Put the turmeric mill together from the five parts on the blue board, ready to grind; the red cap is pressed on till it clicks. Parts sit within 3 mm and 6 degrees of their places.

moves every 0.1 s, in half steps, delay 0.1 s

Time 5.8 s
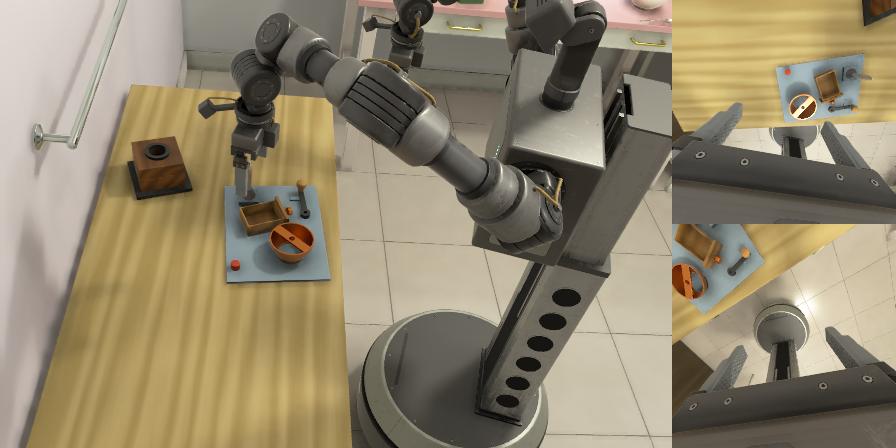C545 R555717574500600500524500597110e596621620 L482719498500600500524500597110e531644458

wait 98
B501500503
B503500512
B506500524
L498502496 B509500537
R498500496 L497502494 B512501549
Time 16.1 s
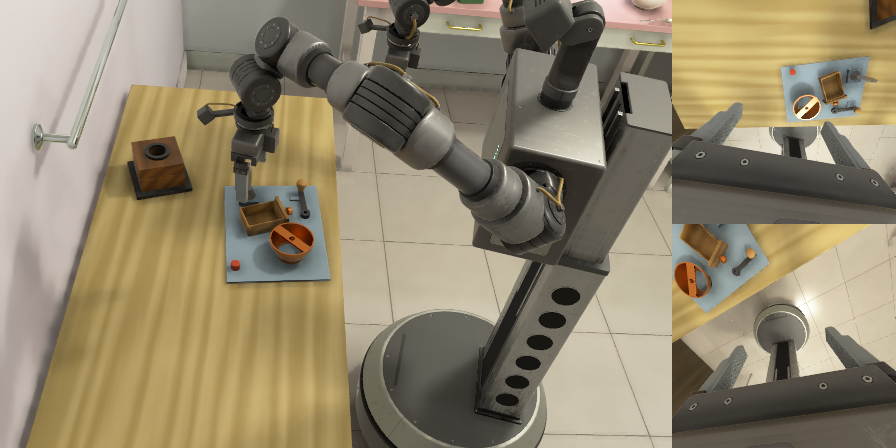C545 R552717571500600500520500598110e592621619 L482719492500600500520500598110e532644455

R498500496 B515501559
L501500496 B517501566
B519501572
R500500498 B520501578
B520502581
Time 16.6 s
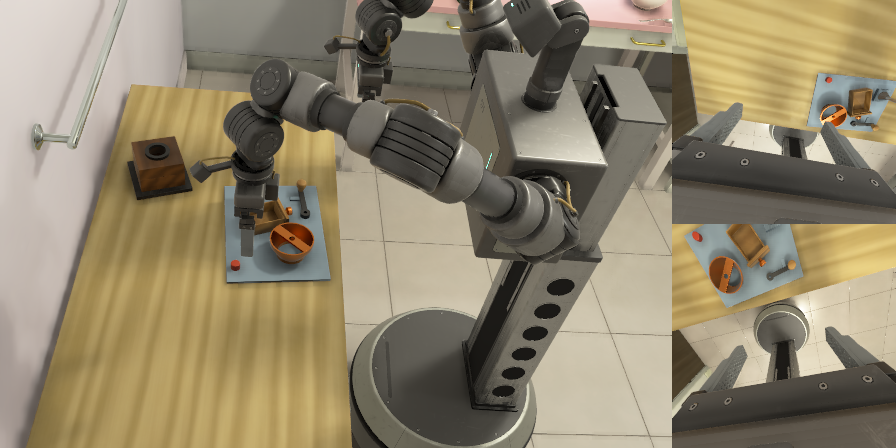C545 R535717551500600500497500600110e565621608 L485719458500600500497500600110e542644435

B520502582
B521502581
B520501574
B519501571
B516501565
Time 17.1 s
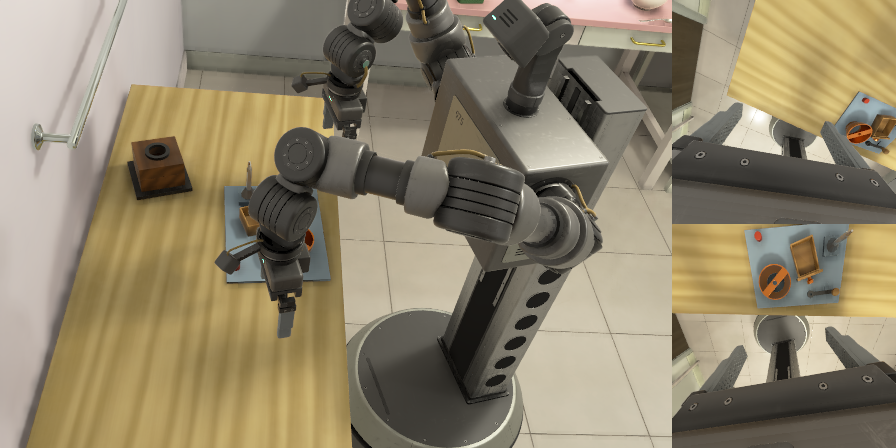C545 R521718521500600500469500595110e534621584 L500719418500600500469500595110e561644412

B514501558
R502498502 B512501547
L500498502 B509501535
B506500523
B503500511
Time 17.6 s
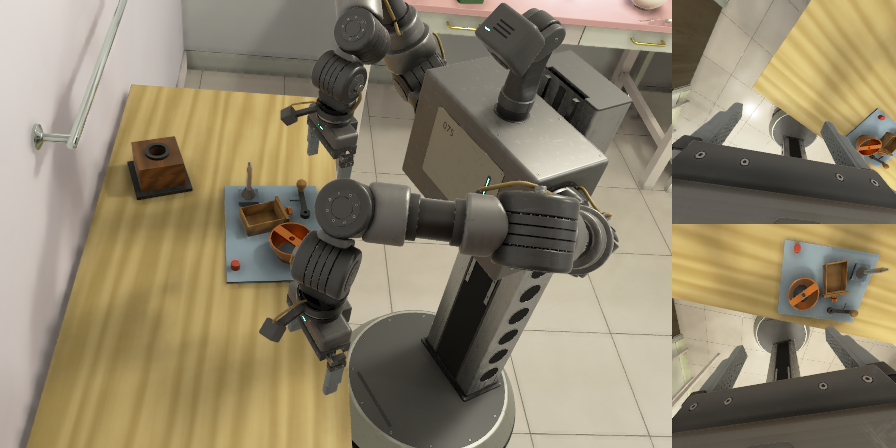C545 R517717501500600500453500588110e517621564 L514719396500600500453500588110e577644400

R501500506 L499498504
hold
hold
hold
hold
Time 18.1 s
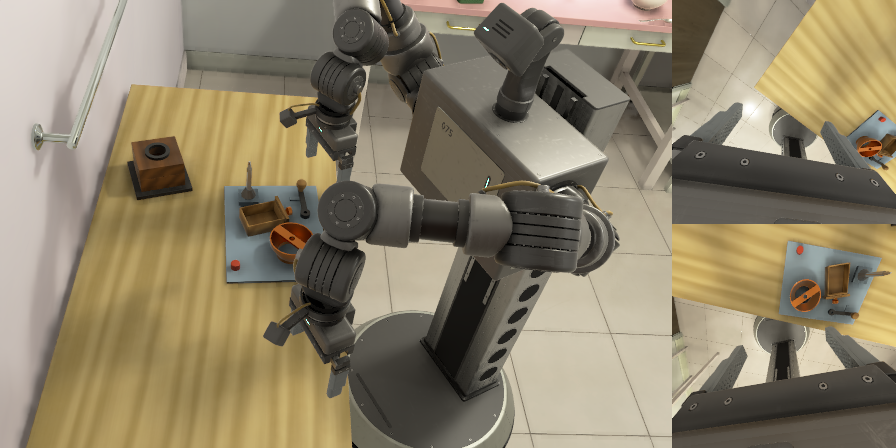C545 R517717501500600500452500588110e516621562 L515719396500600500452500588110e578644400

R500496500 L500496500
R500488500e500488500 L500488500e500488500
R500476500e500476500 L500476502e500476500
R500466500e498464498 L500466502e500464498
R502458500e498458500 L500458500e500458498
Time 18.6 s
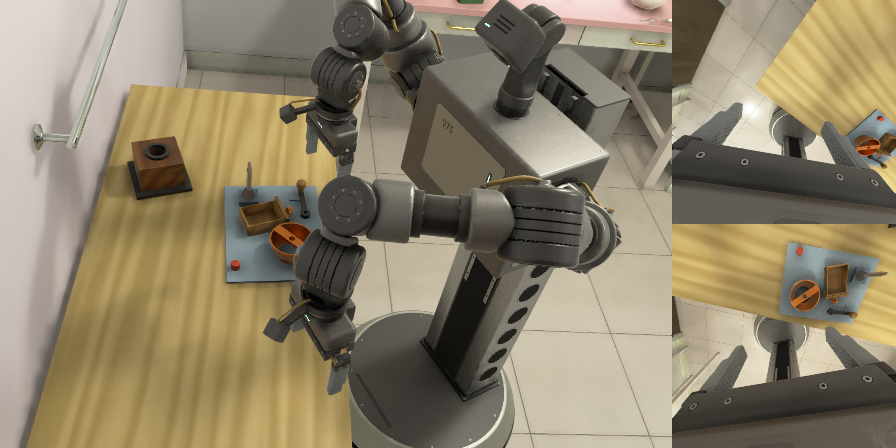C545 R517714501500600500452500588110e516619562 L515716396500600500452500588110e578642400

R500450500e502452502 L500450500e500452502
R500442500e507450505 L500440500e501448506
R500446502e504452503 L502444500e501450504
R502450502e500454502 L500450500e500454502
R500456500e498456500 L500456500e500456500
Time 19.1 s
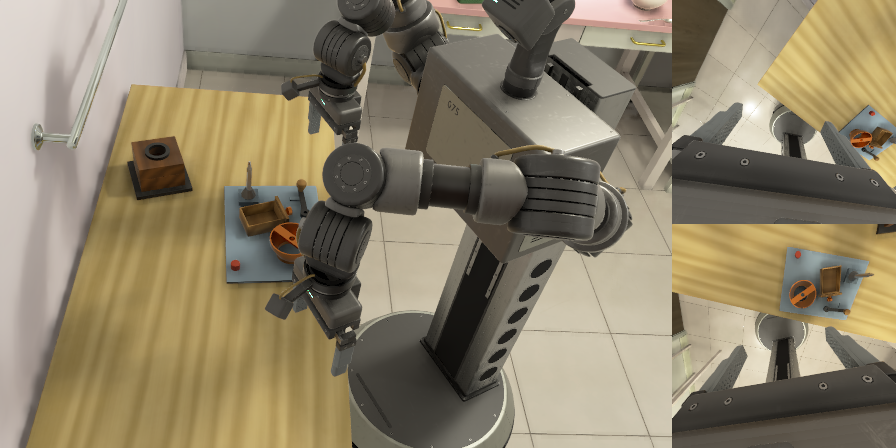C545 R517702501500600500452500588110e517608563 L515703396500600500452500588110e578630401

R500458498e498456498 L500458500e500456500
R500456500e500456498 L500456500e500456500
R500456502e500456500 L500458500e500456498
R500454502e500454500 L500454502e500456500
R500452500e500452500 L500452502e500452500
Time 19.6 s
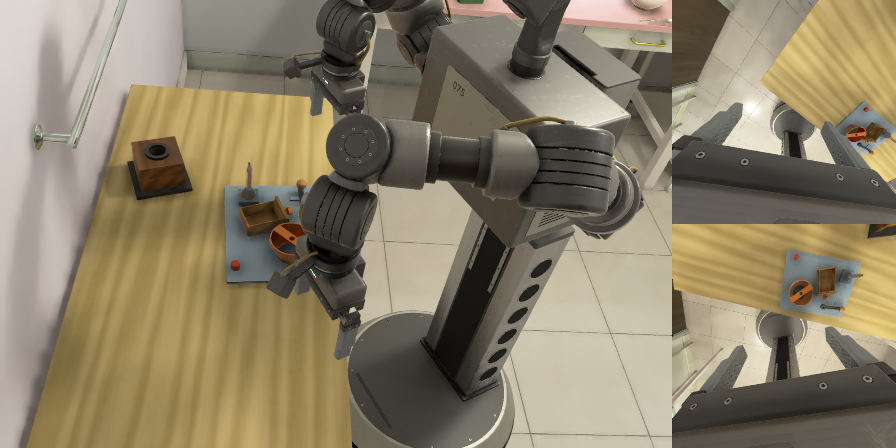C545 R517691501500600500452500588110e516597563 L515692396500600500452500588110e578619400

R500454500e500454498 L500454500e500454500
R500454500e500454500 L500454500e500454500
R500456500e500454498 L500456500e500456498
R500456500e500454498 L500456500e500454498
R500452500e500452500 L500452500e500452500
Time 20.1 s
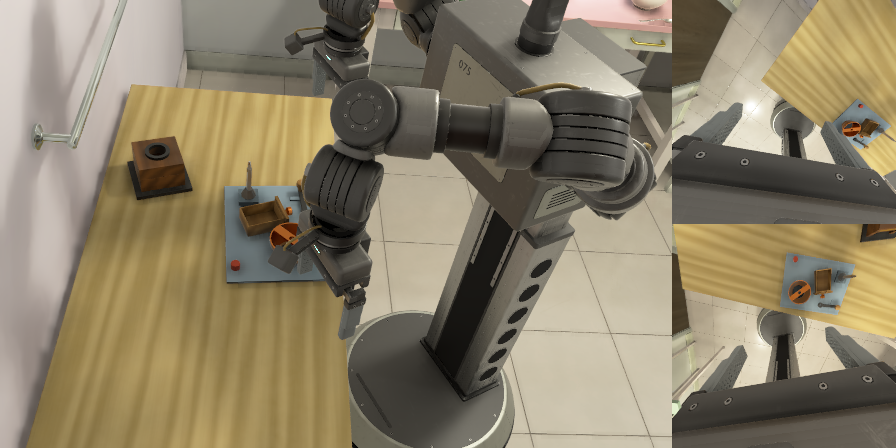C545 R517679501500600500452500588110e516585563 L515681396500600500452500588110e578608400

R500452500e500454500 L500452500e500452500
R502452500e500454500 L500450500e500452502
R502454500e500454500 L502454500e500454500
R500456500e500456500 L500456500e500454500
R500456500e500456500 L500458500e500456498
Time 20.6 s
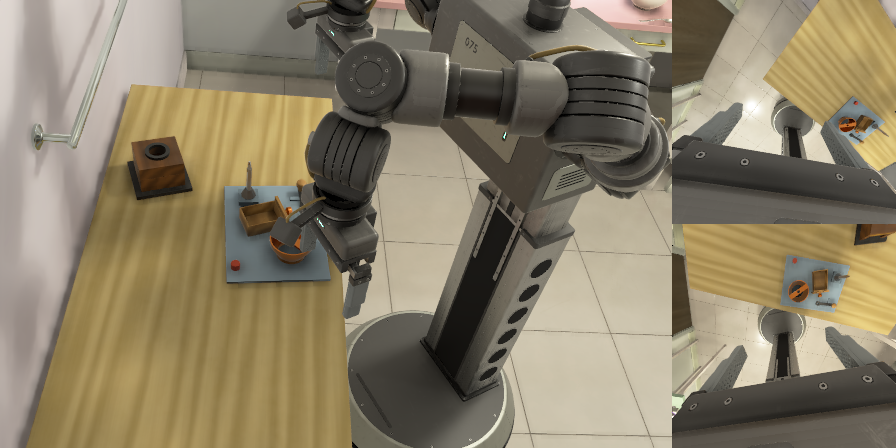C545 R517668501500600500452500588110e516574563 L515669396500600500452500588110e578596401

R500456500e500456500 L500456500e500456500
R500460500e498456498 L500458500e500458498
R500468502e493458495 L500466502e499460494
R500478502e495470495 L500478502e499472494
L500490500
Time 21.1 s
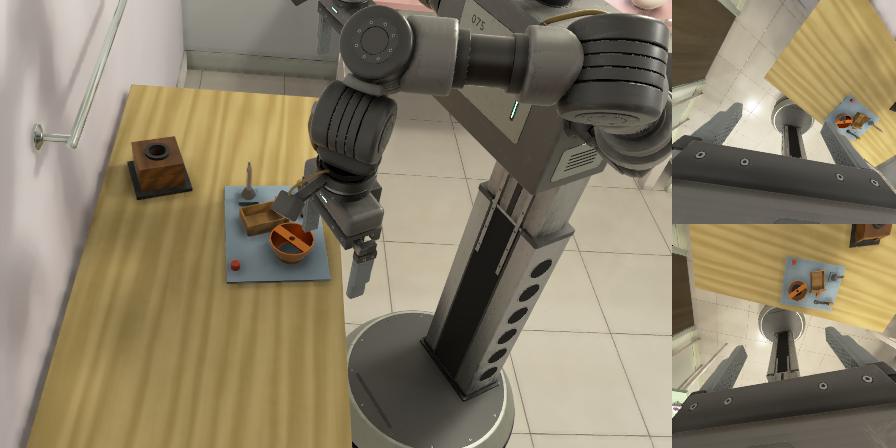C545 R517658501500600500452500588110e516563562 L515660396500600500452500588110e578586400

hold
R500498500
hold
hold
hold
R497522508500518500460
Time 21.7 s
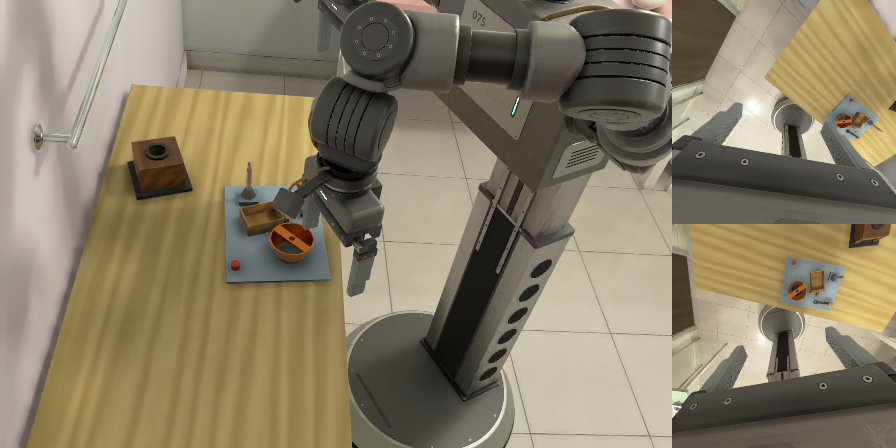C545 R517658501500600500452500588110e516561562 L515659396500600500452500588110e578584400

R494546519500538500460
R490574532500558500460
R486584536500568500460e453534492
R487592540500572500460e452538486
R487590540500572500473
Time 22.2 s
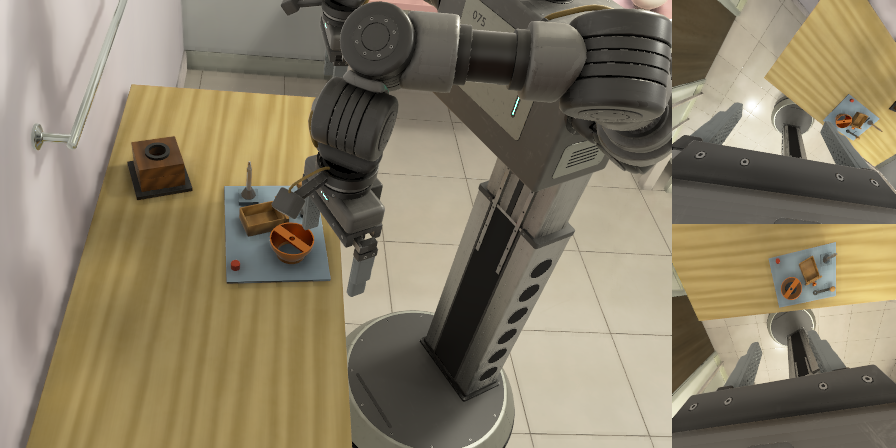C545 R515672507500600500490500599059e508566561 L515659396500600500452500588110e578584400

R489592542500574500500e430564491
R487590540500574500500
R487594542500576500500e425582495
R485592542500574500500e431586497
R487592542500574500500e430598505
